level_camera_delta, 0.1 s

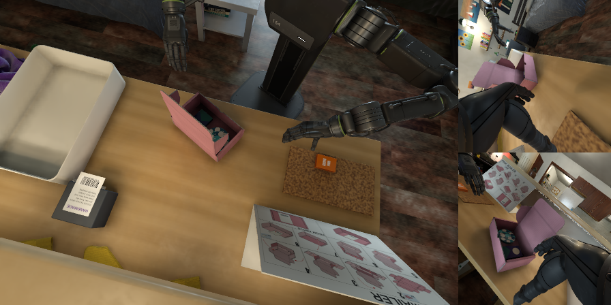R -106 541 488, 8 98 -18, -3 -18 -98, 77, tips 13 -6 105, 17 84 106, 3 85 106, -11 85 102, -23 84 88. L 273 624 240, -19 92 -33, 92 5 -38, 81, tips 13 11 103, 18 -89 104, 4 -90 105, -11 -90 102, -23 -88 86. Base. Camera 711, 6 95 31, 100 -6 0

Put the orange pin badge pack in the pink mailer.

R500500500500500500499t500501500i500500500m500500500r500500500l500500500 L567503479500492499500t500500500i500501500m500500500r500501500l500500500
